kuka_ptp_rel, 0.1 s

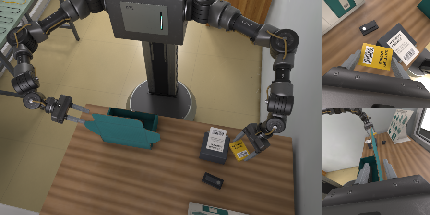R joints 81 47 -85 83 -35 46 58, 602 -166 257, 0 94 -34, 100 0 0, 40. L joints 99 64 -122 74 -43 33 -128, 573 509 121, 29 -45 -84, -85 -53 -1, 84. Torso joints 704. Base. Camera 1086 312 1239, -50 -14 -85, -20 98 -5

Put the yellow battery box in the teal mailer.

R: PTP_REL {A1 -0.02, A2 0.11, A3 0.06, A4 0.19, A5 0.02, A6 -0.08, A7 0.04}
L: PTP_REL {A1 -0.53, A2 1.26, A3 1.63, A4 6.22, A5 0.71, A6 -5.36, A7 5.08}
L: GRIP(76.5)
